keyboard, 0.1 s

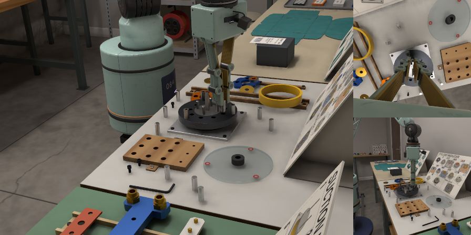R 85 500 1159, 0 100 0, -74 0 -67, 10. Base. Camera 1413, -3 43 90, 100 6 0

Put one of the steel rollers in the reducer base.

> f3 w1 x10
